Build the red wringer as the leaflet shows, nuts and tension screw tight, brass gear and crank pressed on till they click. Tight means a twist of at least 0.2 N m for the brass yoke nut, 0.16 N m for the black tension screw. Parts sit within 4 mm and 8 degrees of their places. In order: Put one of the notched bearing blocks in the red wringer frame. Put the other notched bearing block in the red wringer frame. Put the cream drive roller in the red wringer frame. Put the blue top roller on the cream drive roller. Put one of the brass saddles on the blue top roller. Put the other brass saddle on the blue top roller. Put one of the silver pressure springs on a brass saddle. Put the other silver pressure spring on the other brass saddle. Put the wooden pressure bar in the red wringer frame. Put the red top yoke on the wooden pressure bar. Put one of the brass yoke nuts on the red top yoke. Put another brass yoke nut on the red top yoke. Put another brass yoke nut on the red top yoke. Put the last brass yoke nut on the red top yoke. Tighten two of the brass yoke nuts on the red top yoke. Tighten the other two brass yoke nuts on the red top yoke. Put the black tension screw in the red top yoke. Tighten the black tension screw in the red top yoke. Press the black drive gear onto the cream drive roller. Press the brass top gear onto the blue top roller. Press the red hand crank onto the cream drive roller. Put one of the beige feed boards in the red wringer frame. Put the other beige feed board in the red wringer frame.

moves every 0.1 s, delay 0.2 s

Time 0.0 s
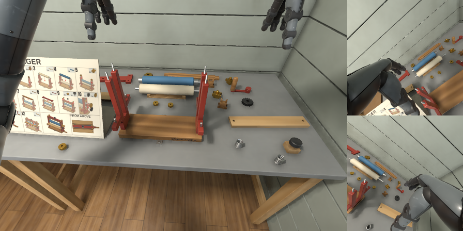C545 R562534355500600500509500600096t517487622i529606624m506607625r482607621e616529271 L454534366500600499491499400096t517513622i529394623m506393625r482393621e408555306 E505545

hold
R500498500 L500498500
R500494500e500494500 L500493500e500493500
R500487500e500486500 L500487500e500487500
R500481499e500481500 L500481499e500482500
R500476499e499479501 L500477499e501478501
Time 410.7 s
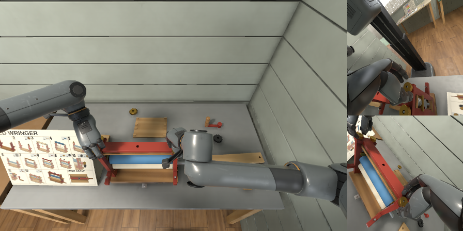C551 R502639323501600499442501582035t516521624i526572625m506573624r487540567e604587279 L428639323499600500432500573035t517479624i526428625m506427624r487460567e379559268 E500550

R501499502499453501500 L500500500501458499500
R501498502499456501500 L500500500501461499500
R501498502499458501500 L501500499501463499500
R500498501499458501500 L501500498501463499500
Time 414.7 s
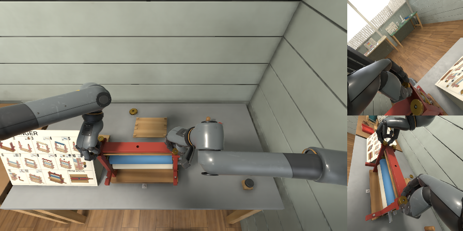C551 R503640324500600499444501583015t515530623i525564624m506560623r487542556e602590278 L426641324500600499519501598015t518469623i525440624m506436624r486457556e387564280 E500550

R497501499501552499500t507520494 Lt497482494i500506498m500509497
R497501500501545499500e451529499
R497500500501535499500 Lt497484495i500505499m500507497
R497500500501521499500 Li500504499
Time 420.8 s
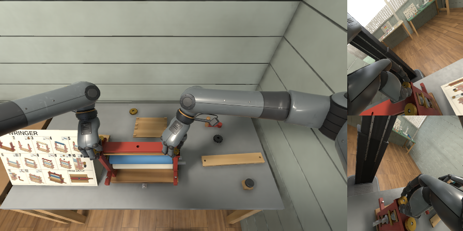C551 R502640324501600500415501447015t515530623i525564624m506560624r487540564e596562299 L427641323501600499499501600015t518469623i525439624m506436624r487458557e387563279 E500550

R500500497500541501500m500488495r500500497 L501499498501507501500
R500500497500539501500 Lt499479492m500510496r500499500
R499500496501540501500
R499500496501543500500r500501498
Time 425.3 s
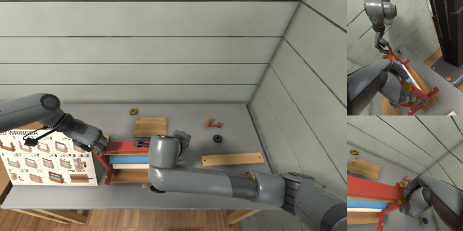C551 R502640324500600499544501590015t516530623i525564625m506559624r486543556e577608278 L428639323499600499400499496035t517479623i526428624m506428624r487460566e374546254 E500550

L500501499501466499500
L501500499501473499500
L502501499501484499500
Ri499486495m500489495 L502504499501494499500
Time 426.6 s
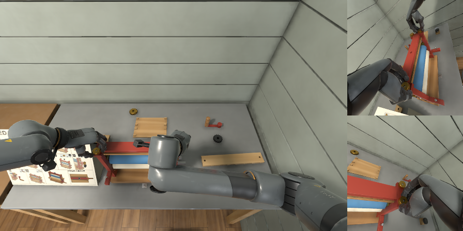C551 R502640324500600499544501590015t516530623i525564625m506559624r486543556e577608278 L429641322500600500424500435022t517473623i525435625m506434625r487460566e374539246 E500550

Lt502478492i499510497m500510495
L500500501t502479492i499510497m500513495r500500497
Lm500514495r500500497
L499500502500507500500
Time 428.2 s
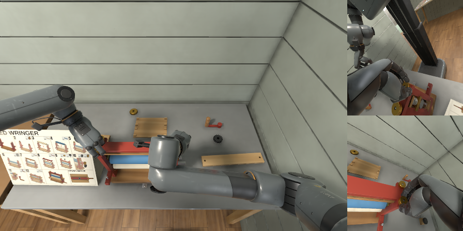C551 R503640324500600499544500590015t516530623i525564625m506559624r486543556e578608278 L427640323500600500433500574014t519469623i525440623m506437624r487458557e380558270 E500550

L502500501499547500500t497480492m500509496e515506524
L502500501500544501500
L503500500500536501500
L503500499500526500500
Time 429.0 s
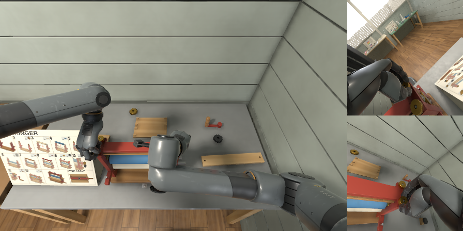C551 R503640324500600499544501590015t515530623i525564624m506559624r486543556e578608278 L427641324500600500519500598015t519468623i525439623m506436624r486457556e387562281 E500550

hold
Lt498485495i500504499m500508497
Lt499496499i500501500m500502499
L503499498t500501500i500499500m500499500
Lt500501500i500499500m500499500
Lt499501500i500498500m500498500
Lt499501500i500498500m500497500
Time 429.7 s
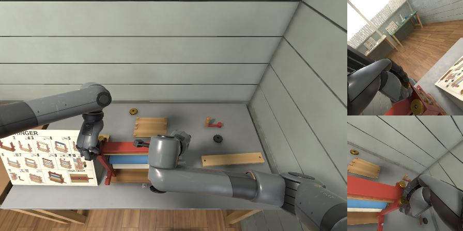C551 R503640324500600499544501590015t516530623i525564624m506559624r486543556e578608278 L427640324500600500519500598018t519471623i525438623m506435624r486457556e388562281 E500550

L500500499t499506500i501493500m500494500r500501502
Lt498507500i501490501r500501505
Lt497508500i501493501m500496500r500501505
Lt498503500r500501505
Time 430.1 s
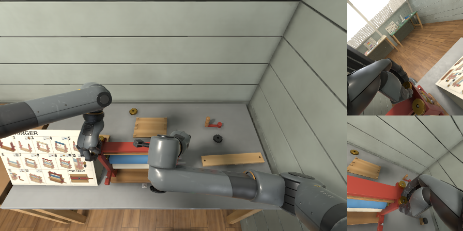C551 R502640324500600499544501590015t516530623i525564624m506559624r486543556e577608278 L427640324500600500519500598024t519473623i525435623m506432624r486457557e387563281 E500550

Lr500501505
L499498500r500501505
L499496500500498500500
L499497500500489500500
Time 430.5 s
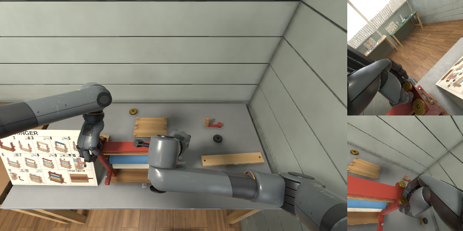C551 R502640324500600499544501590015t516530623i525564624m506559624r486543556e577608278 L427640323500600500519500598035t517480623i526428624m506428624r487459563e387562281 E500550

L499499500500479500500i500499500
L499501500500467500500
L499501499500458499500
L499500499500455499500
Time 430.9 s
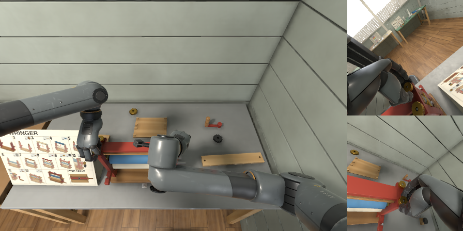C551 R502640324500600499544501590015t516530623i525564624m506559624r486543556e577608278 L427639323500600500502500600035t517479623i526428624m506428624r487460566e386562280 E500550

L500500499500454499500e486487478
L500500500500454499500
L500501500500454500500
L500501500501454499500
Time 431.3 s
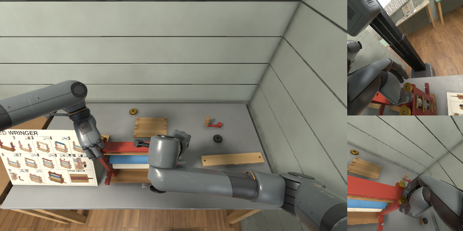C551 R502640324500600499544501590015t516530623i525564624m506559624r486543556e577608278 L428639323500600500440500580035t517479623i526427624m506428624r487459566e381559272 E500550

L500500500501454499500
L499499499500454499500
L500500499501455499500
L500500499501457499500
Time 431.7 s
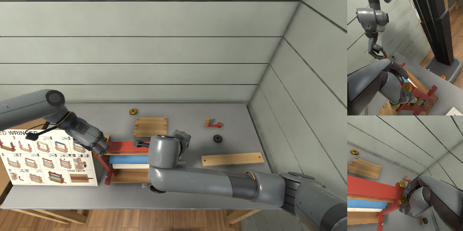C550 R503640324500600499544501590015t516530623i525564624m506559624r486543556e577608278 L428639323499600499401499514035t517479623i526427624m506428624r487459566e375548257 E500550

L500501499501460500500
Rt505525491m500490496 L500501499501466500500
L501500499501474499500
L502501499501484498500
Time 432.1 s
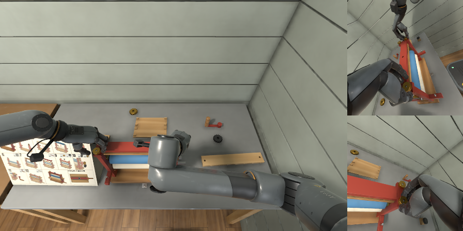C550 R502640324500600499544501590015t516530623i525564624m506559624r486543556e577608278 L428640323499600499409498458035t517479623i526427624m506428624r487459566e374541250 E500550

L502504499
L500505500
hold
hold
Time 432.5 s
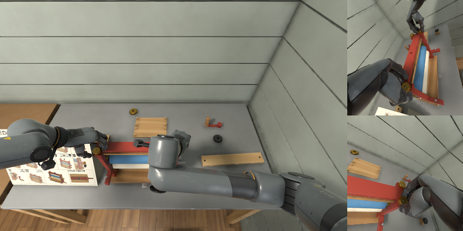C550 R502640324500600499544501590015t515530623i525564624m506559625r486543556e577608278 L429640322500600500424500435035t517479623i526427624m506428624r487459566e374538246 E500550

hold
Lt500496500i500504500m500504500
hold
Lt500496500i500504500
Lt500497500i500504500m500504500
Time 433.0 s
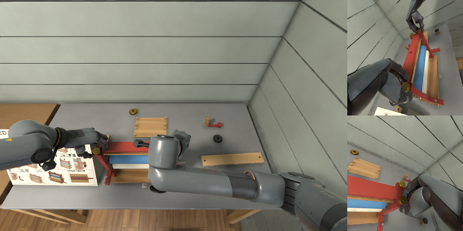C551 R502640324500600499544500590015t515530623i525564624m506559625r486543556e577608278 L429641322500600500423500436030t517477623i526430624m506431624r487459566e374539247 E500550

Lt500497500i500504500m500504500
Lt500497500i500504500
Lt500497500i500504500m500499500
Lt500497500i500504500m500499500
Lt500497500i500504500
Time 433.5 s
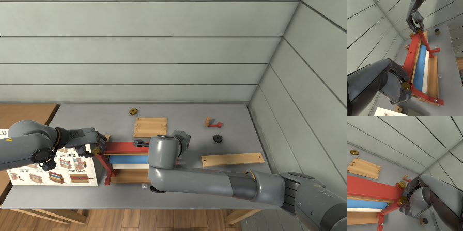C551 R502640324500600499544501590015t515530623i525564624m506559625r486543556e577608278 L429641322500600500423500436022t517473623i525435624m506434624r487459566e374539247 E500550

Lt500496500i500504500
Lt500501500i500504500
Lt500502500
Lt501493498i500503499m500503499
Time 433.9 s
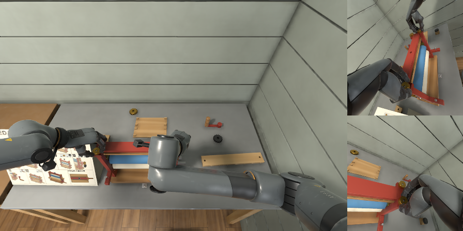C550 R502640324500600499544500590015t515530623i525564624m506559625r486543556e577608278 L429641322500600500423500436019t517471624i525439625m506433624r487459566e374539247 E500550

Lt502482495i499507497m500507497r500500497
Lt502482495i499507497m500508498
Lt501485496m500506498
Lt502484495i499508497m500507498r500500497
hold
L498501501500506501500r500500497
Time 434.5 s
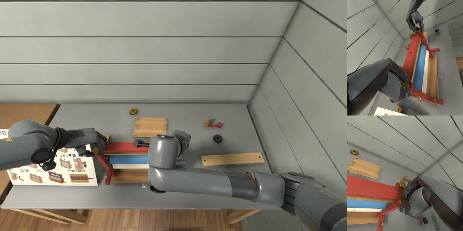C550 R502640324500600499544500590015t515530623i525564624m506559625r486543556e577608278 L429641322500600500423500436015t517469623i525440624m506434624r487459563e374539247 E500550

L498501501500515501500r500500497
L498501501499524501500t501483495i499509497m500508497
L498501502499532500500t501481494i499510497m500509497r500499497e501513517
L498500502500537499500t501478492i499512496m500510496
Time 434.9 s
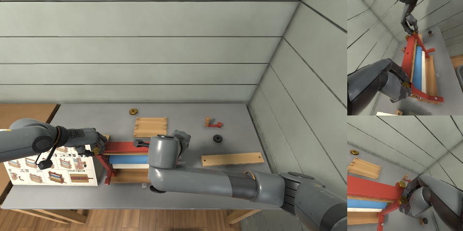C550 R502640324500600500544500590015t516530623i525564625m506559625r486543556e577608278 L428641322499600500412499453015t518469623i525440624m506435624r487459559e374540249 E500550

L499500502500542500500t501477491
R497500501500499500500 L499501503499545500500r500499499
L500501503499546500500
L501501502500546500500e511522531
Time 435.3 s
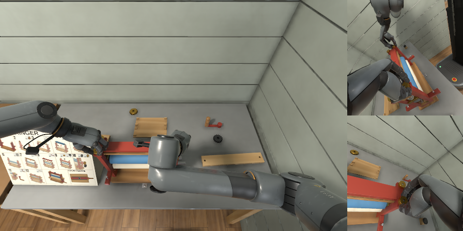C550 R503640324500600500544500590015t515530623i525564624m506559625r486543556e578608278 L428641322500600500401500513014t518469623i525441624m506436623r487458557e375550258 E500550

L501500502500547500500
L502500502499547500500
L502500502499547501500
L502500502500545501500e515510525
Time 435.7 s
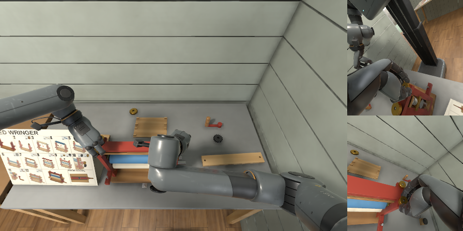C550 R503640324500600500544500590015t515530623i525564624m506559625r486543556e578608278 L427640323500600500433500574014t518469623i525441624m506436623r486458557e380558270 E500550

L503500501500536500500
L503500501500527500500
L503500500500524500500
L503500500500524500500
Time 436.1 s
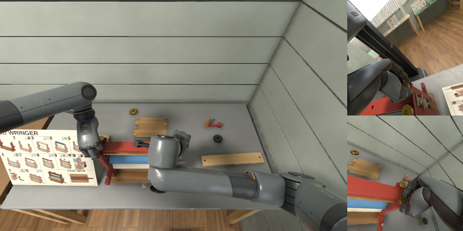C551 R503640324500600500544500590015t515530623i525564624m506559625r486543556e578608278 L426641323500600500477500597014t518469623i525441624m506436623r486458557e384561277 E500550

L503500500499524500500
L503500499499521500500t499477492r500499499
L503500499500513500500
hold
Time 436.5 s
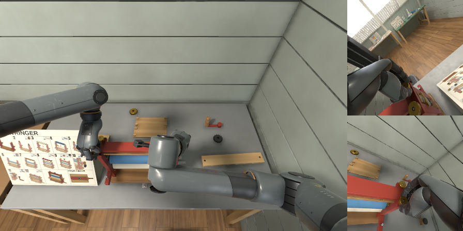C551 R503640324500600499544500590015t515530623i525564624m506559625r486543556e578608278 L426641324500600500515500599014t518469623i525441624m506436623r486457557e387563281 E500550

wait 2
Rt506524492i499487496m500490495 Li499510496m500508497
R498499500t503512497i500494498m500495498 L503499498t499489497i500505499m500504499
R498498501t500499500i500501500m500500501 L503498498t500501500i500499500m500501500
R498495501m500501500 L503496498m500499500
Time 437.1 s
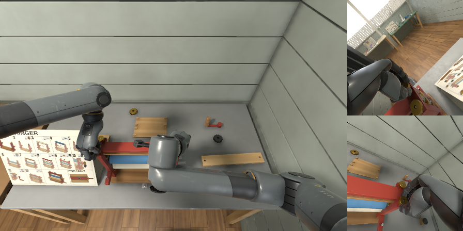C551 R503640324500600500544500590016t515530623i525564624m506559625r486543556e578608278 L427641324500600500519500598015t518469623i525441624m506436624r486457556e387563281 E500550

R498493500500498500500t500499500i500502500m500502500 L503494498500499500500t500501500i500499500m500498500
R498495499500490500500t500499500i500502500m500502499 L501495499500490500500t499501500i500498500m500497500
R499498499500479500500t500497500i500503500m500502499e522487505 L500498499500479500500t500502500i500497500m500496500e496495496
R499500500500467500500t501492500i501509500m500511499r500498504 L500500499500467500500t499507500i501489500m500492500r500502504
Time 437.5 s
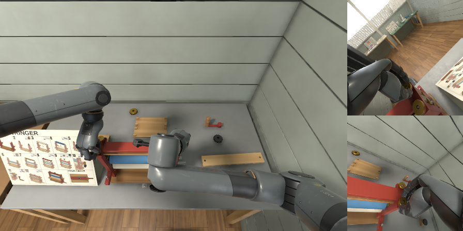C551 R502639324500600499538500593021t515527624i525566624m506563626r486543556e579607278 L427639323500600500513500599020t518472624i525438625m506434624r486457556e387562280 E500550

R499500500500457501500t502494500i501507500m500512499r500497506 L500500499500458499500r500503506
R500500498500453501500i500504500r500498507e546467500 L501500498500453499500m500497501r500502507
R501499498500453500500m500502500r500499506 L501500498500452500500r500501506
R501498499499453500500r500500504 L501500499500453499500r500500505e486485475
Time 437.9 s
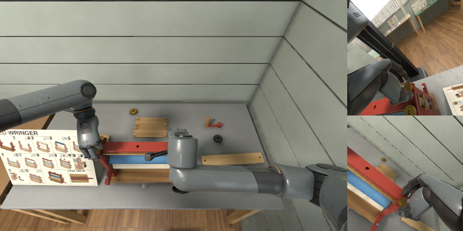C551 R502639324501600500479500598036t516521624i526573625m506574624r487540562e596596280 L428639323500600500455500589035t517478624i526428625m506427624r487459561e383559274 E500550

R501498499499454501500m500498500r500500503 L500500500500454499500
R501499500500462502500 L499500500500462499500r500500502
R501500501500473501500 L499500500501473499500
R501502501499486500500 L500502500501486500500
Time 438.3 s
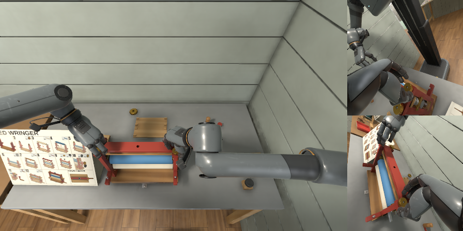C551 R502638323501600500427501569036t517521624i526573625m506573624r487540566e605583282 L428639323499600499412500548035t517479624i526427625m506428625r487460566e378555266 E500550

R501505500 L500505500
R500504500 L500504500
hold
R500500500
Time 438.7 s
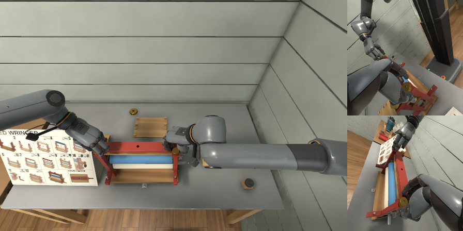C551 R502640323500600499416501554036t517521624i526573625m506573624r487540567e608577284 L428640323500600500405500531035t517479624i526427625m506428625r487460567e377552262 E500550

hold
hold
R500502499 L500501500
R501503499t500503500i500498500m500498500 L500503500t500497500i500503500m500503500
R501503500t500505500i500495500m500495500 Lt500495500i500505500m500505500
